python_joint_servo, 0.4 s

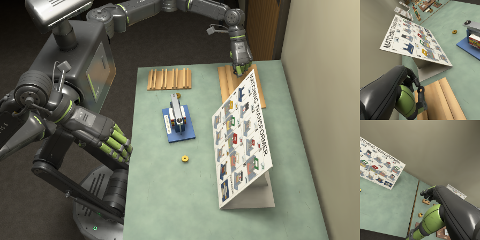R joints 36 115 14 107 117 -94 22, 286 -399 500, 0 0 -100, 100 0 0, 96, tips 15 -12 123, 21 106 124, 4 106 125, -13 107 122, -28 104 102. L joints 82 52 -83 74 113 -64 -53, 556 264 148, 0 1 -100, -37 93 1, 7, tips 18 -32 106, 18 -63 108, 6 -44 66, -10 -42 59, -21 -41 53. Torso joints 445. Base. Camera 610 -888 1234, -17 62 -77, 98 19 -6
right.servo_j([0.623, 2.003, 0.247, 1.873, 2.050, -1.637, 0.378])
right.gripper.move(0.096)
right.move_thumb(0.015, -0.012, 0.123)
right.move_index(0.021, 0.106, 0.124)
right.move_middle(0.004, 0.106, 0.125)
right.move_ring(-0.013, 0.107, 0.122)
right.move_little(-0.028, 0.104, 0.102)
left.servo_j([1.423, 0.902, -1.455, 1.288, 1.979, -1.118, -0.930])
left.gripper.move(0.007)
left.move_thumb(0.018, -0.032, 0.106)
left.move_index(0.018, -0.063, 0.108)
left.move_middle(0.006, -0.044, 0.066)
left.move_ring(-0.010, -0.042, 0.059)
left.move_little(-0.021, -0.041, 0.053)
torso.move(0.445)
base.move(0.000, 0.000, 0.000)

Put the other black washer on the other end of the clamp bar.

right.servo_j([0.625, 1.999, 0.243, 1.877, 2.046, -1.636, 0.380])
left.servo_j([1.364, 1.102, -1.423, 1.661, 1.986, -1.136, -0.946])
left.gripper.move(0.000)
left.move_thumb(0.018, -0.038, 0.103)
left.move_index(0.019, -0.057, 0.105)
left.move_middle(0.006, -0.045, 0.063)
left.move_ring(-0.011, -0.043, 0.057)
left.move_little(-0.022, -0.041, 0.051)
torso.move(0.446)
